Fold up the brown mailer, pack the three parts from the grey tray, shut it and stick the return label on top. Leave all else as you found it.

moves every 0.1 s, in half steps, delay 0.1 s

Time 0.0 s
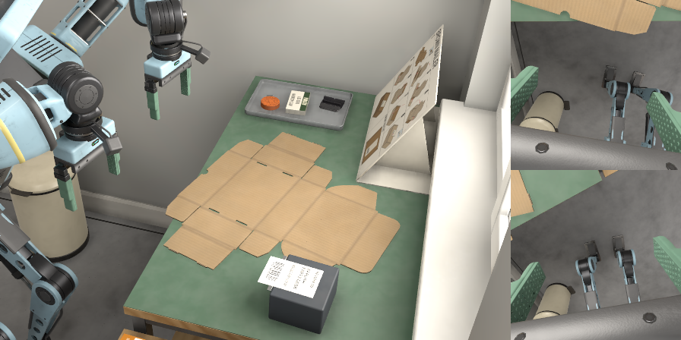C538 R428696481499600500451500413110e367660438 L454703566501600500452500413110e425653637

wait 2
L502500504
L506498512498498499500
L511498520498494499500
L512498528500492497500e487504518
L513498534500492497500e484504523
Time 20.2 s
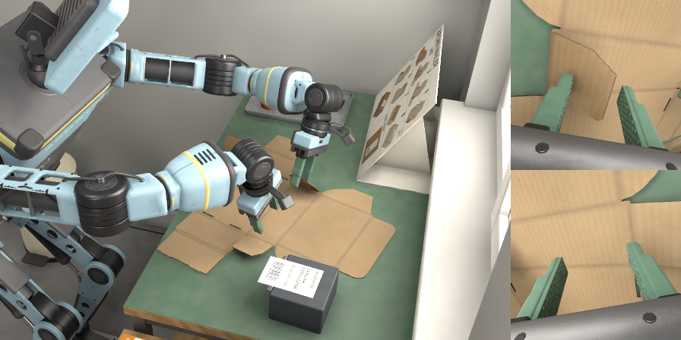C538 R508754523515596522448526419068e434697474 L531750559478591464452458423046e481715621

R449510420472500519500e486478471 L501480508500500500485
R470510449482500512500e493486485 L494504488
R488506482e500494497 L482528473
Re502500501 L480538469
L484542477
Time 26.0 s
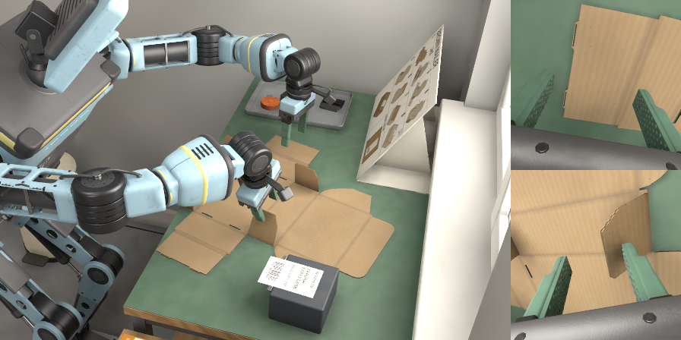C538 R509746527518594528451533419055e433692472 L529752607496600494448493415080e470711655

R417502451483500510505
R411524452487500508500
R410534454490500508506
R410538454490500508500
R412538455490500508505e460492442
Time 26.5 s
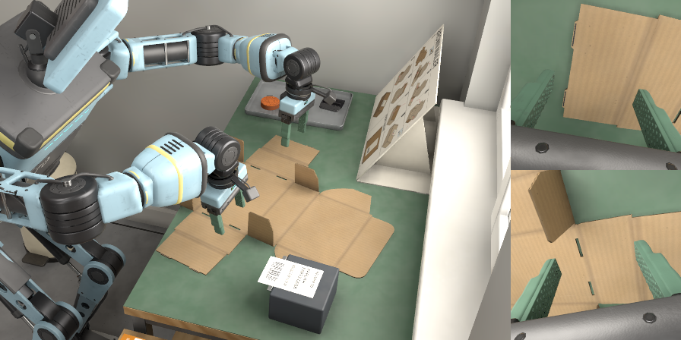C538 R487746515510598514449517416075e424686455 L529753607496600494448493415080e470711655

R412538455490500508500
R417536458490500508500
R447524475
R481506492498500503500
hold
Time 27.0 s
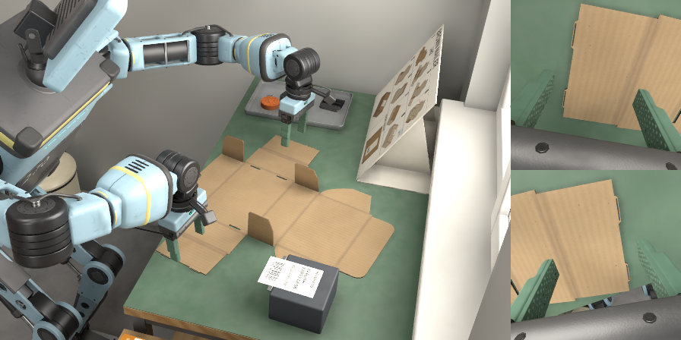C538 R466755504504600506448508415080e415685442 L529752607496600494448493415080e470711655

R502500501
R502504501 L498502499
R503522507 L498520496501502498500
R504538512500502500500 L498540496
R503540510 L498544496
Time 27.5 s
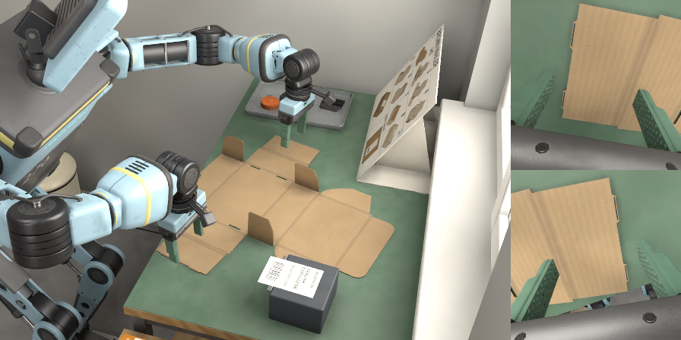C538 R466756504504600506448507415080e416686443 L529754607497600494448493415080e470711655

R500530503 L500532497
R500516500 L498516499
L500508500
hold
hold
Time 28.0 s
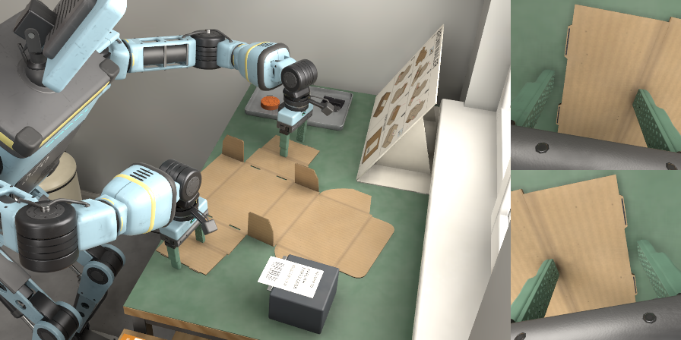C538 R466762506503600505447506415080e417689444 L529760607498600495447494415080e470714655

R508506513 L492504487
R513504524 L484502477
R514506522 L488504479
L495506489
R506500509 L497500490
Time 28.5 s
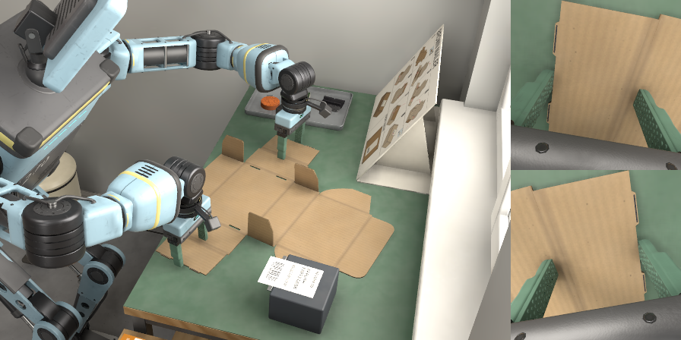C538 R467762508502600504447504415082e420689447 L527760604498600496448495415081e470714655

R504492508 L497492493
R498490499e489490488 L503492502
R491494489 L509494511
R492504487 L508502513
R501508496 L502506504
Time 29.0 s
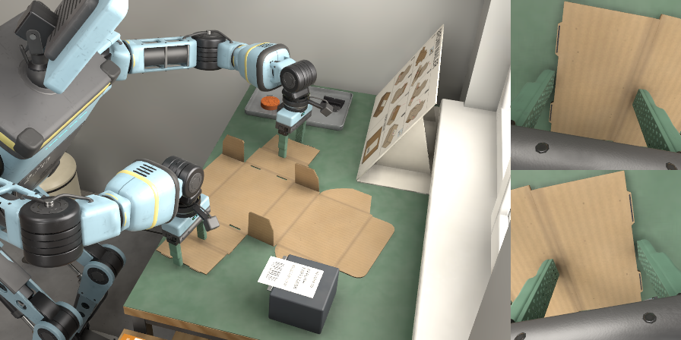C538 R467761507503600505447506415080e418688445 L528759606497600495447494415080e470714655

R506506509 L494508491
R511500520501500498500 L490504483
R511482520510500492500 L490502486
R510462514518500488500
R514444522526500484500
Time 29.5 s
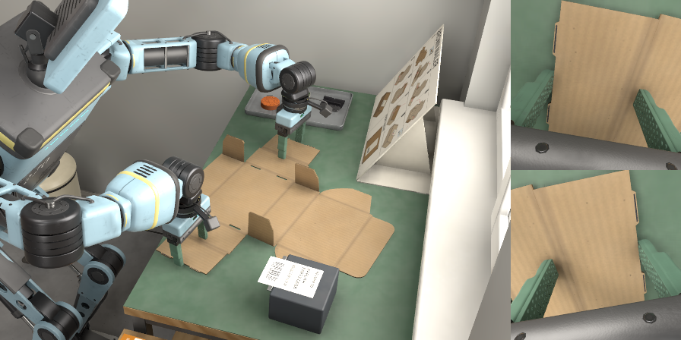C538 R468761508505600507447508415082e418689445 L528760605497600495448494415081e470715655

R518440530530498482500
R523440541525498486500
R529440550518500488500e505480511
R530442551514500490500 L497502490
R524448539510500492500
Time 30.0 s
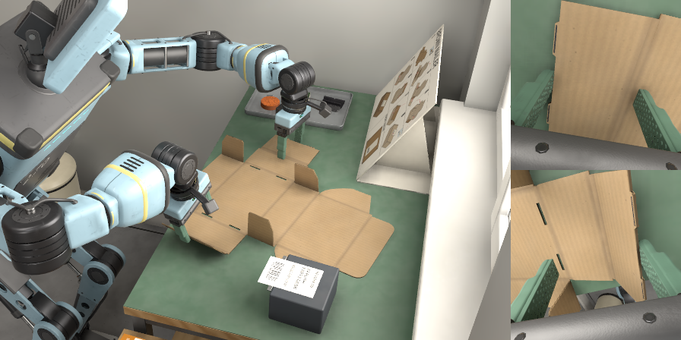C538 R472746515515596525450530419081e415686442 L527760604497600495448495415081e470715655

R498480496501500498500
R472514453492500504500
R458530431489500509500
R460522435489500509491
R480474466492500504500e479476488
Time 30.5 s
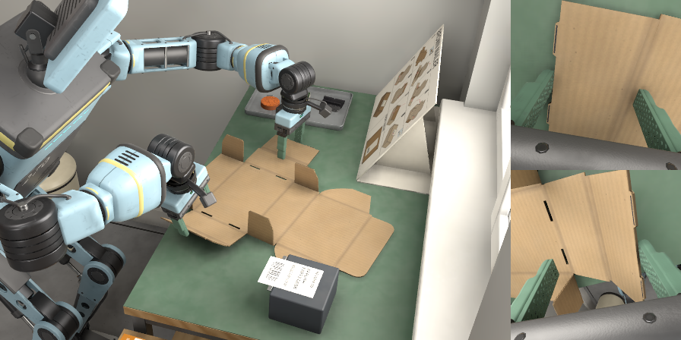C538 R469743511515596524449528418080e412684439 L527760604497600495448495415081e470715655

R504426508497500500476
R529430550501500498500
R545464575503502495479
R553486591506502492500e554488570
R557496596506502492479
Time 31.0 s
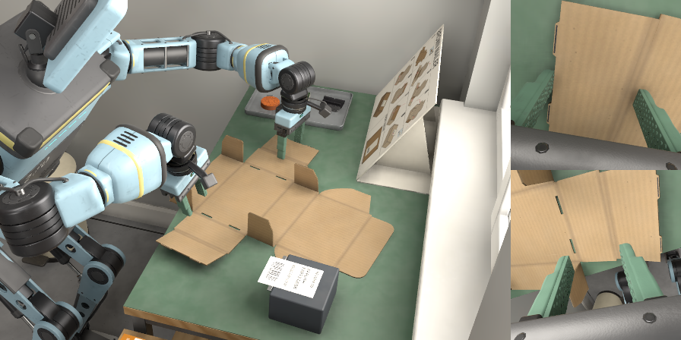C538 R472731516515596522449526418040e415678445 L527760604497600495448495415081e470715655

R557500596506500492500
R558504595507500490485
R556512594507502490500
R556524591507502490495
R550548579507502490500e532528569
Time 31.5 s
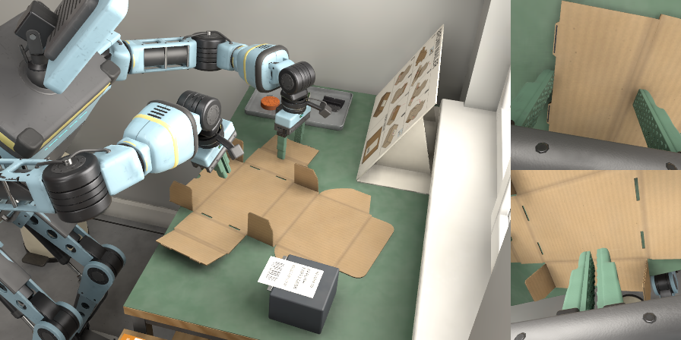C538 R487732542522594527450534420005e428680466 L527760604497600495448495415081e470715655

R543570567506500492500
R537586555506500495500
R533594547506500495500
R523586533506500495500
R515572520
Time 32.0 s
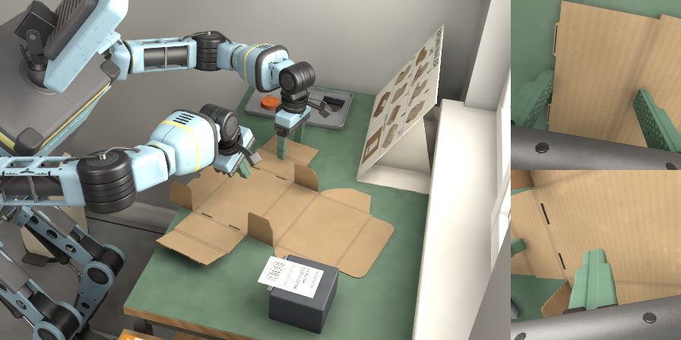C538 R498751560527591532452541423000e435692482 L527760604497600495448495415081e470715655

R509556509
R503544502
R501526498
hold
hold
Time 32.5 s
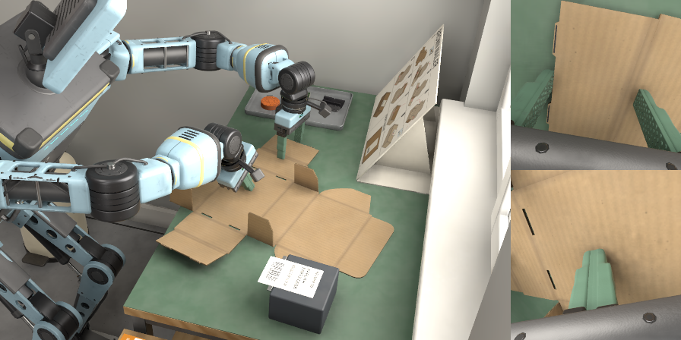C538 R500762563529589534453544424000e436699485 L527760604497600495448495415081e470715655

L498488489491500506500
L494474484486500510500
L491462481479502512500
L489458478477502516500e503486500
L483456468477502516500
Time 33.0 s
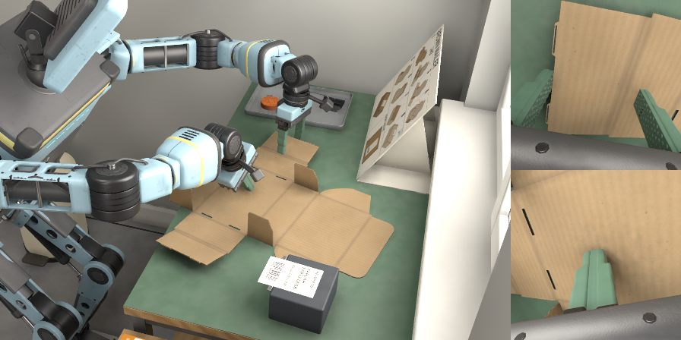C538 R500762563529590534453544424000e436699485 L527755604493599488449486415082e470714655

L479454461478502514500
L475456453482502512500
L478456455487502508500
L479454461490500508500
L484458471493500507500
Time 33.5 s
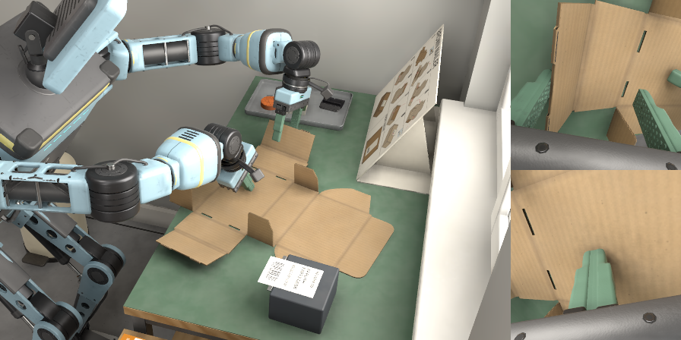C538 R500762563529589534453544424000e436699485 L522742595484595473450469419080e471711654

L507486507500500500500
L533516547509500494500
L545532568513500492500
L542524566512500494491
L522476535508500496500e503478500
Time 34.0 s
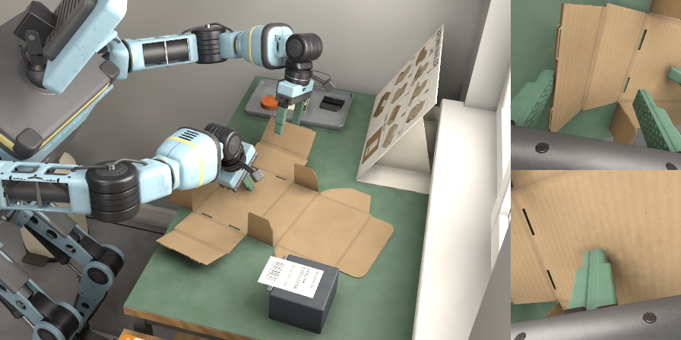C538 R500762563529589534453544424000e436699485 L525740600486596476450472418080e471710654

L494430501504500498481e504462498
L456432489507500497500e492460519
L421464494508502499482e472478546
L401486499508502499500e468492553
L397498501508500499482e467500550
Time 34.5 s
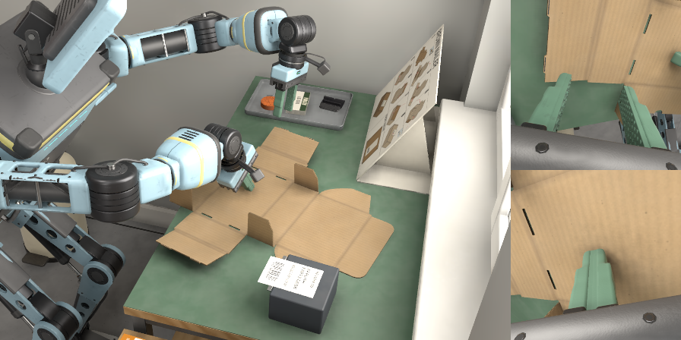C538 R500762563529589534453544424000e436699485 L518729603489598483449479417042e469703659

Re500506503 L395502500510500500500e465500546
L395504500510500500484
L396514498510500500500
L402532497512502501490
L423558495514502500500
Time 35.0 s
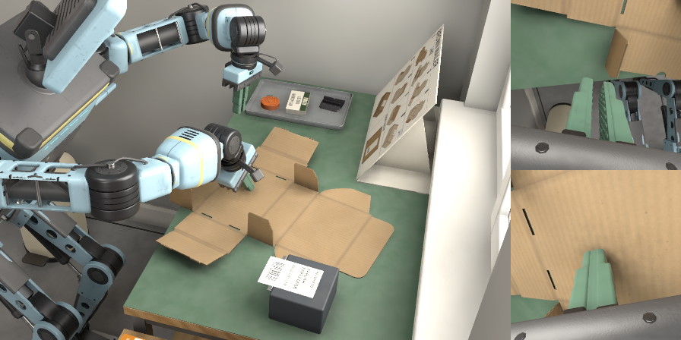C538 R500762563529589534453544424000e436699485 L489730603491599492448489415009e460702670

L446582494514500500500
L467584494509500501500
L488568496
L498542499
hold
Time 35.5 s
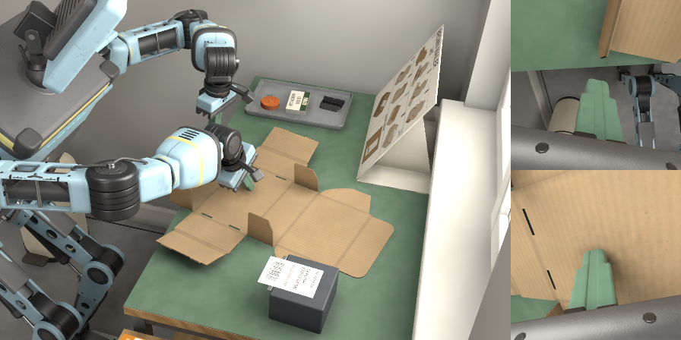C538 R500762563529589534453544424000e436699485 L476748602491600502448497415000e458708672

hold
hold
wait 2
L506502499
hold
hold
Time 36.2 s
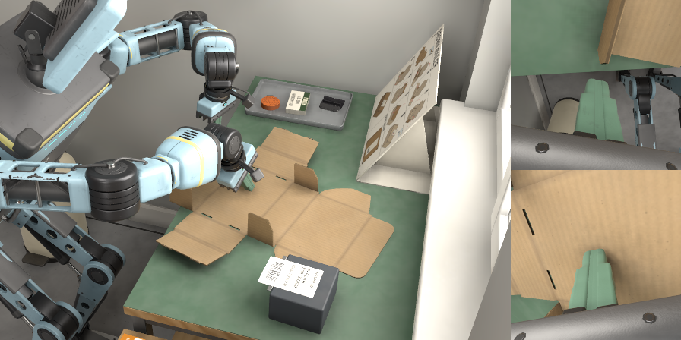C538 R500762563529589534453544424000e436699485 L476750601491600501448497415000e458708672

hold
L516514492498500496500e503500495
L529520484496500495500e509500491
L534500480496500495500
L535474478496500495500
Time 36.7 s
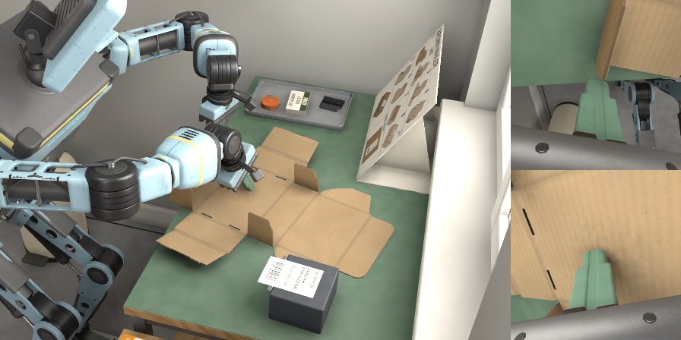C538 R500762563529589534453544424000e436699485 L479752600493600500448497415000e459708671

R501522498499500502500 L544464472496498492500
L547466472
R500524500 L551474470495500494500
L552484468495500494500
L555492468497500493500
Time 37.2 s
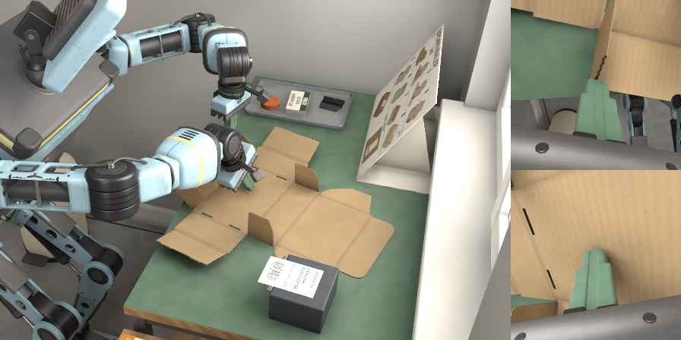C538 R500762563530589534453545424000e436699485 L488743594497600498448497415000e465707665

L555500468496500495500
L553508466496500495500
L552508468
L555476470498500496500
L562444471496500495500e525470454
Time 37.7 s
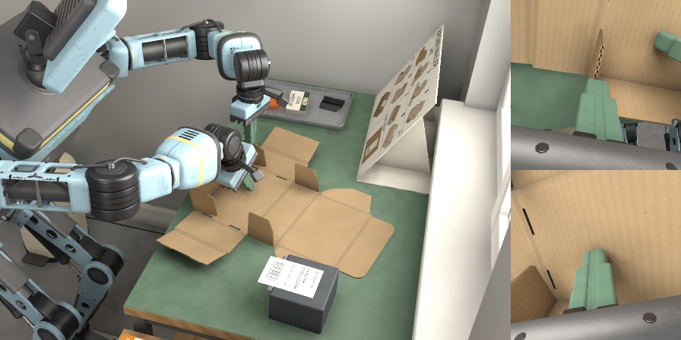C538 R500762563530589534453545424000e436699485 L501742586501600496448497415000e471708655

L578452459494500491500e526472445
L590482448494500488500e525484440
L599500443492498487500
L600504441490498486500
L599504443492500484500
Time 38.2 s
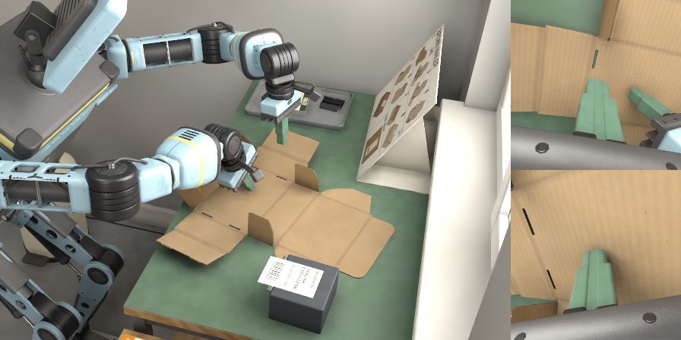C538 R500762563530589534453545424000e436699485 L523733574508599491448496415000e478703640

L596510443493500485500
L582532450494500488500
L564558457494500491500
L542580471
L519584484498500496500e500530490
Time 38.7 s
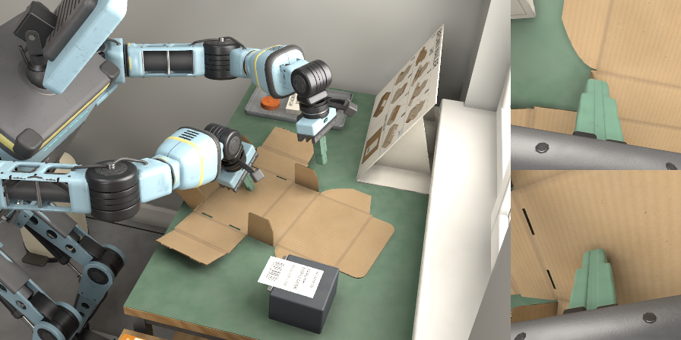C538 R500762563530589534453545424000e436699485 L545739560519597485448497415000e482704621

L492560501e497526522
L471524516
L468488521
L464470523
L458468529
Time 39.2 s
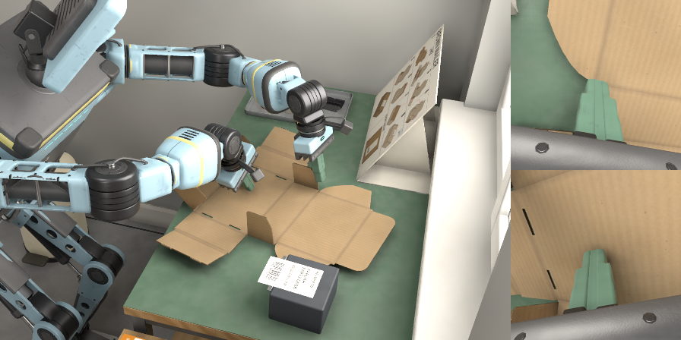C538 R500762563529589534453545424000e436699485 L543749560522596483448497415000e481709626

L451470534
L446484538
L445496537
L445508537e484500555
R499518494496500502513 L449518535
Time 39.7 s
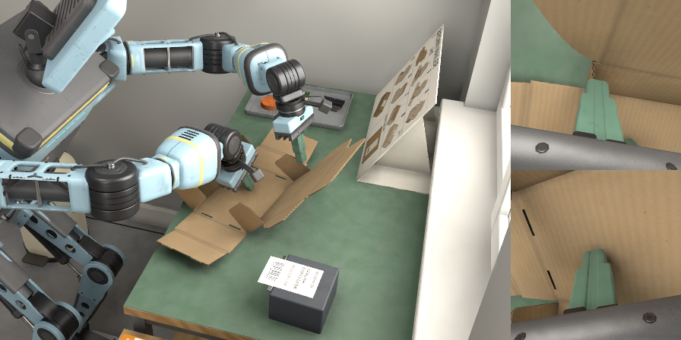C538 R500762563529589534453545424000e436699485 L531740568522596483448497415000e478708639

R487496484491502506500 L458526529
R471470468483502510527 L468530521
R463452459479500512500 L480526511
R465436463480500511514
R464436465479500512500
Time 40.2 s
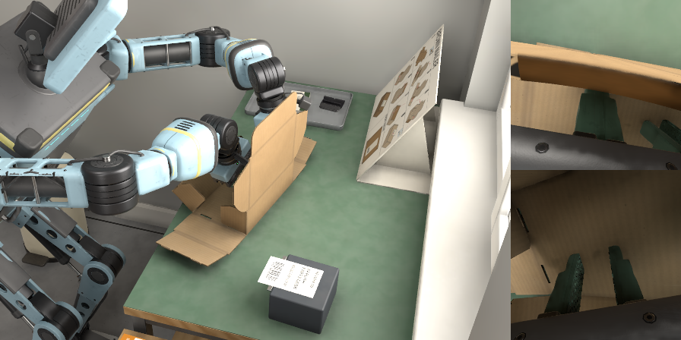C538 R495755558525593525451535420027e435692483 L520743574521596483448497415000e474709649

R465442466482504512506
R464454475490528510500
R461472482498554506506e485454490
R460482487502566504500e484454491
R462482488504570505507e485458494
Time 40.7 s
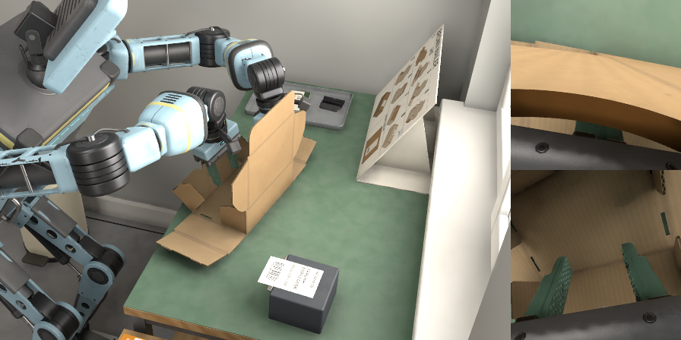C538 R485742550520598510433521429052e432679481 L520743574521596484448497415000e474709649

R462482488505570506500e485462494
R463482486504570505506
R462482485504570505500
R462482488504570505507
R462482488504568505500
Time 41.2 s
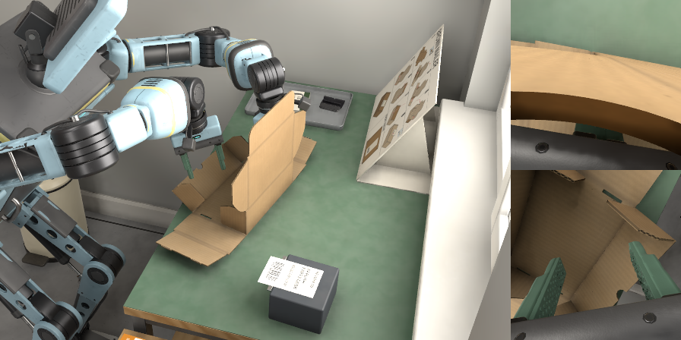C538 R474736547519598500403519485065e428668480 L520743574521596484448497415000e474709649

R462486488504568505506
R462498488504568505500e493490493
R466514489504564505500e500504493
R486538488503540502500
R509556487
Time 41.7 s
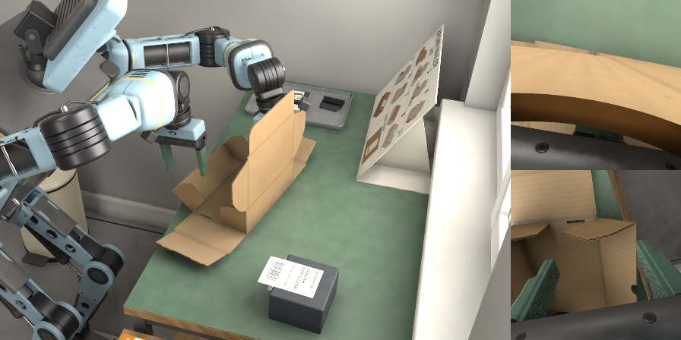C538 R463735544513599493412514546078e426664479 L520743574521596484448497415000e474709649

R531542480
R544514475499500502500
R551498470500500503500
R551498470504500505500
R552508468506500509500 L503512500
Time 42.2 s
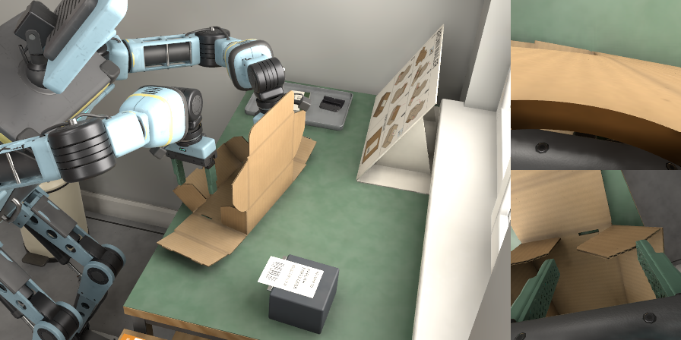C538 R471742538511599493415513552079e428670477 L520743574521596484448497415000e474709649

R551518470506500512500
R543530474506500512500
R534536480506500509500
R518532488
hold
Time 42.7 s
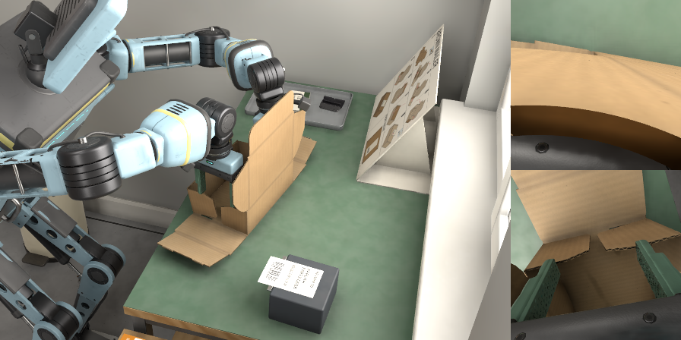C538 R483744531500600500415500553078e431678475 L520743574521596484448497415000e474709649

R499518502498498499500
hold
hold
R496518502497498498495
R499518502
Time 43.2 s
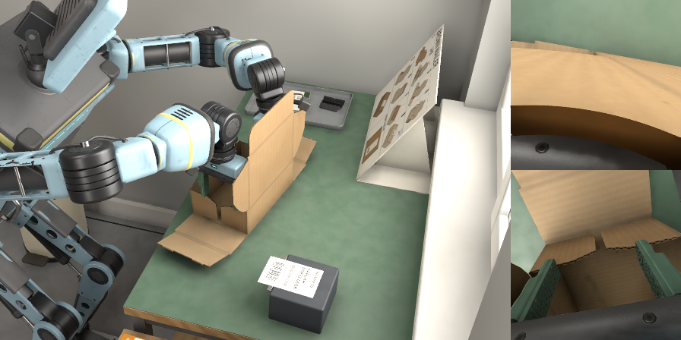C538 R484745530499600501415499553078e431679475 L520743574521596484448497415000e474709649

hold
hold
R499514502498498499494
hold
R500512500
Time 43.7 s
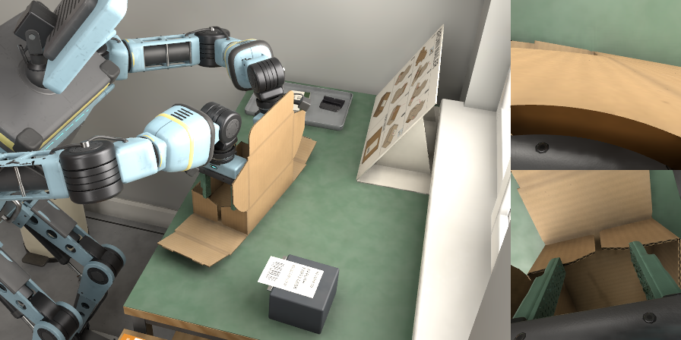C538 R483745530499600501415499552066e431679475 L520743574521596484448497415000e474709649

hold
hold
R500514500 L506474512500498503500
R500516500 L510440527499498504500
R500516500 L517440556497498505500
L521470585497498508500
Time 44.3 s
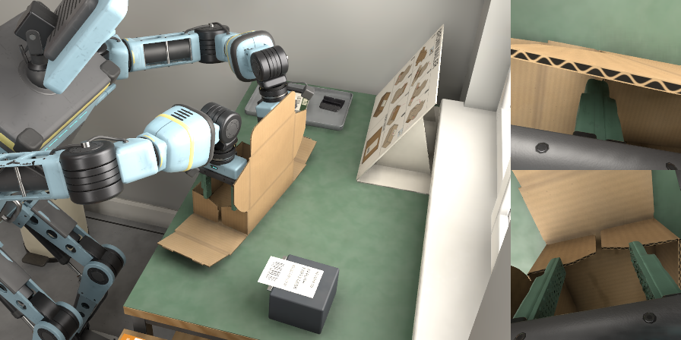C538 R484745530500600501415500552066e431679475 L521735578519597483448495414000e474706650

L529490601498496510500e470492553
L533498599499496509500e473490545
L537504597500498507500
L539514594501500506500
R499516502499500502500 L539530586
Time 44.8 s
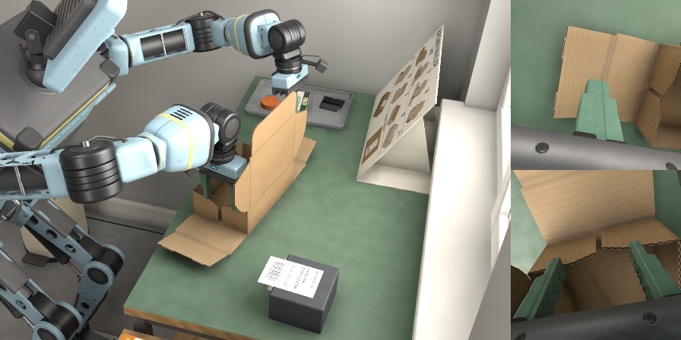C538 R484746530500600500415500552066e431679475 L529733605512598482451490413000e467704661

L533548572500500503500
L521570544
L507586515
L501594498
L497588493e494522505
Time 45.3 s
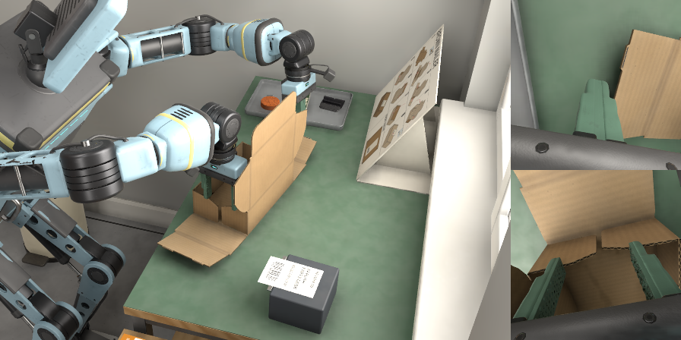C538 R484746530500600500415500553066e431679475 L535750617511598482451489413000e464709665

L489554480e499510502
L483514468497500500500
L485480465484498501500
L491458471470496504500
L492454473463496504500
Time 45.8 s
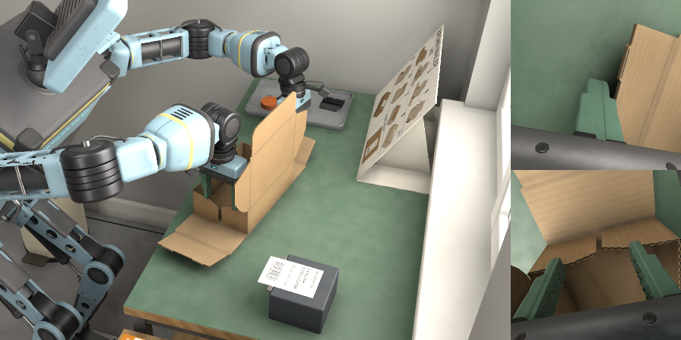C538 R484746530500600500415500553066e431679475 L532757612511596475452483414000e463712667

L492456470462496502500
L490458466462494502500
L488456462463492501510
L482458453467492501507
L476462447473494503529
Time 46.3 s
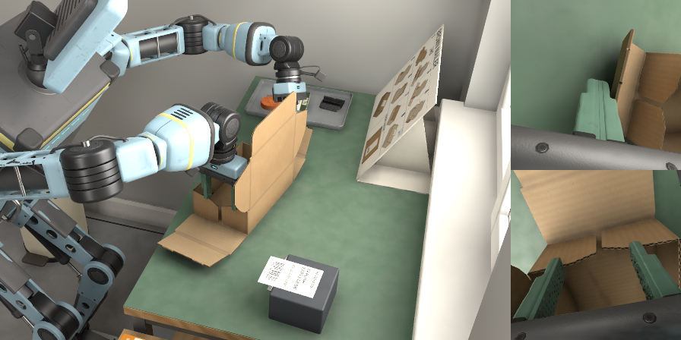C538 R484746530500600500415500553066e431679475 L528744603512582444457454423004e458712672

L477478449478496504500
L479496453478496504540e491498509
L479512456480496503528e488504511
L481518457484494501519
L477518449496492492500
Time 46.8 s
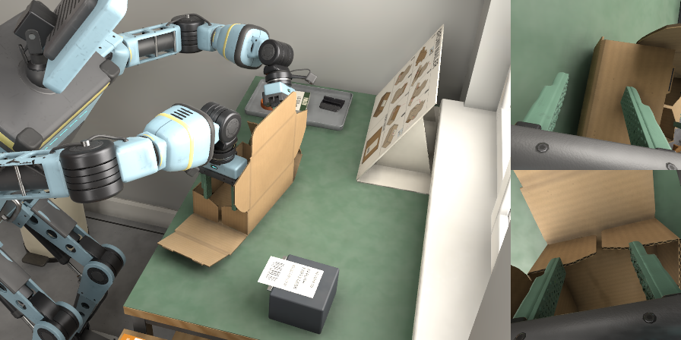C538 R484746530500600500415500553066e431679475 L522740590513569429462437432060e455712675

L474512443509492484496
L476506447521496481500
L483504458529498479500
L487504469534500480500
L492502477534500480500
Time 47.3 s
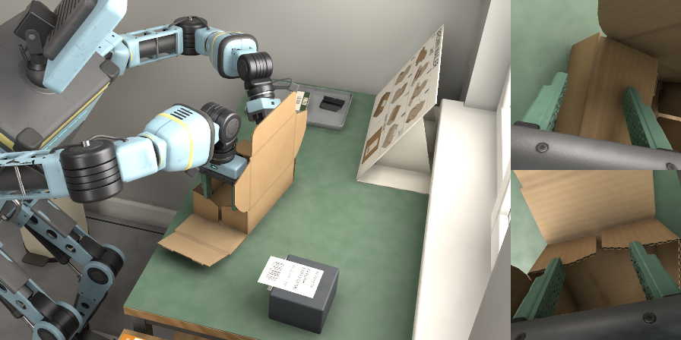C538 R484746530500600500415500553066e431679475 L516742577527575440456454423056e457712673

L494502484534500480500
R497516500500498500497 L496506488533500481500
L497516493532500483500
R496516502500500503497 L500526497528500485500e519496477
L500536500522500489500
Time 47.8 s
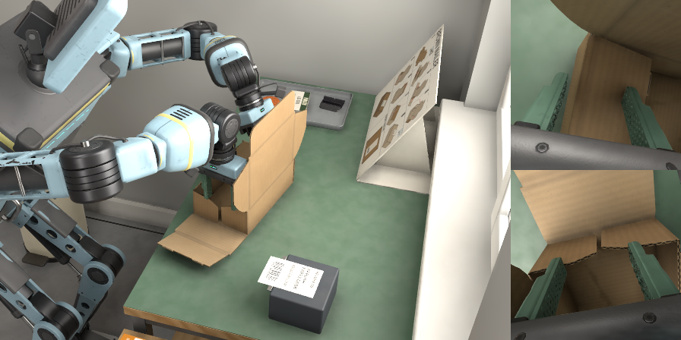C538 R484745530501600500415500553061e431679475 L514743574541584464451487414056e464712664

L503542502519500491495
L504546505513500495500
L506542509507500497491
L508528513
L508510516502500501486
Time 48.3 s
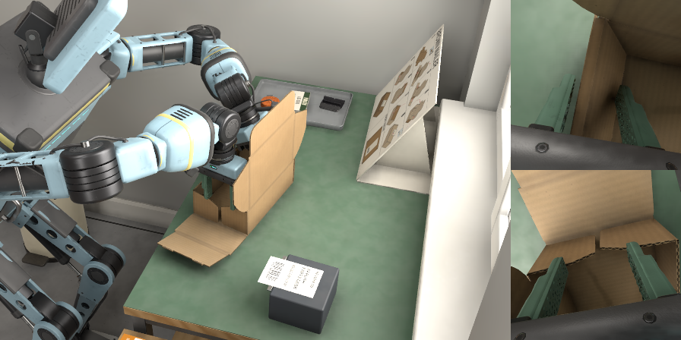C538 R484746530500600500415500553061e431679475 L515753575547584474451500413042e466714662

L510496514
L511492512
L507494507
hold
hold
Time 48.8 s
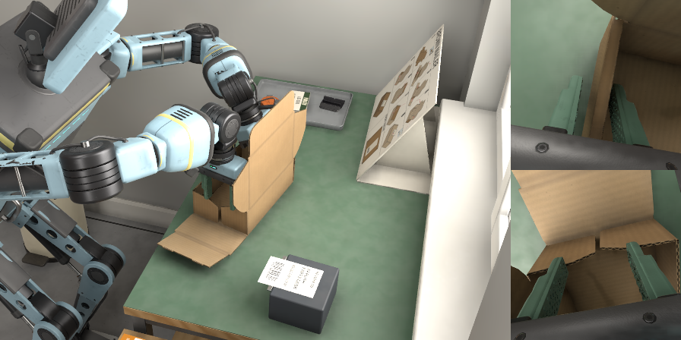C538 R484746530500600500415500553061e431679475 L516752578546585474451500413028e465713663

L502500501500500500479
hold
R499516502500498500500
hold
hold
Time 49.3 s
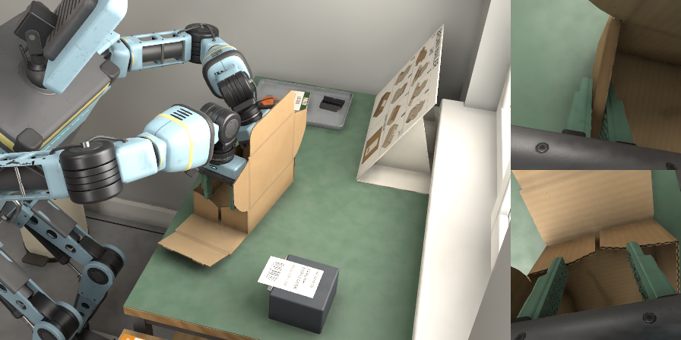C538 R484746530500600501415500553061e431679475 L516752577546585474451500413009e465713663

hold
L503500502500500500497
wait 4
L503512502
L503524502
L503534502
L503548502
L502560504
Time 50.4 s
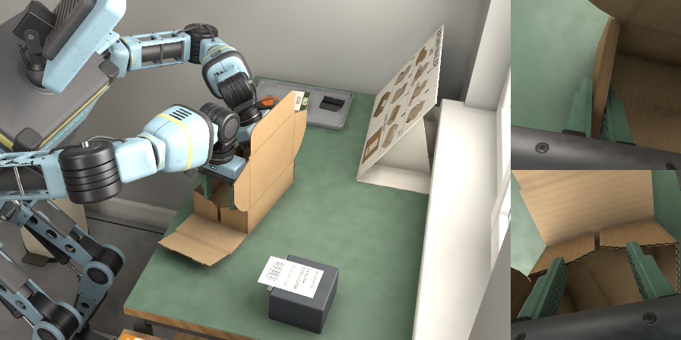C538 R483746530501600501415500553060e431679475 L516753577547584473451500413009e465714663

R500516503 L502572504502500504504
L500568503
hold
hold
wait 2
L502524501
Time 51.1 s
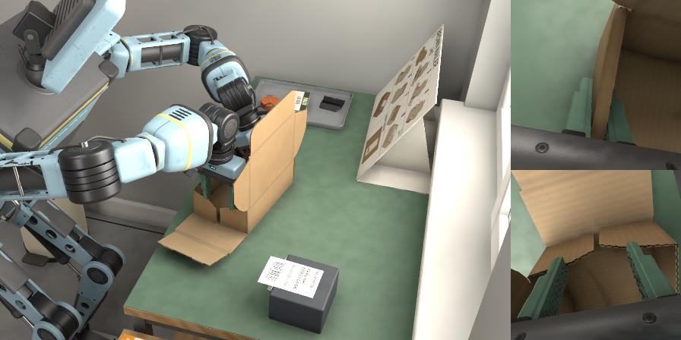C538 R483746530500600500415500552060e431680475 L516756578548584473451500413009e464716664

L503506500504500505510
L503502500503500502507
L503502500502500501500
hold
L501500498
